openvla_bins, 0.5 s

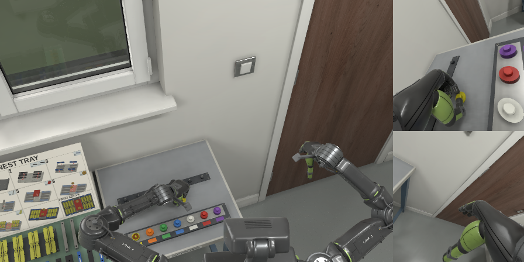R 411 121 1651, 0 62 78, -8 -78 62, 96, tips 15 -12 123, 21 106 124, 4 106 125, -13 107 122, -28 104 102. L -58 282 1818, 2 59 81, -51 70 -50, 2, tips 17 -33 107, 18 -58 108, 6 -43 74, -10 -40 66, -21 -39 60. Base. Camera 2406, 0 -62 -78

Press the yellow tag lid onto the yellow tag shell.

128 128 128 128 128 128 255 128 128 128 128 128 128 128 128 128 128 128 128 128 128 128 111 120 92 128 139 139 0 128 127 128 128 129 128 128 128 125 128 127 126 128 128 126 128 128 128
